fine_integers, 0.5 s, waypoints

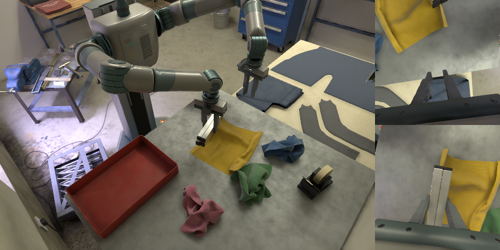R 656 -35 79, 1 0 -100, 96 28 1, 41. L 666 236 118, 0 0 -100, -100 -1 0, 32. Base. Camera 1134 -585 887, -51 45 -73, 70 71 -5
65629,-3505,7936,18787,25088,21,4098,66573,23649,11798,-22299,22119,55,3181,0,0,0

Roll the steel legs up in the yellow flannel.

62820,-7714,8182,13999,28128,-4,123,66545,23643,11809,-22296,22115,51,3181,16,0,4
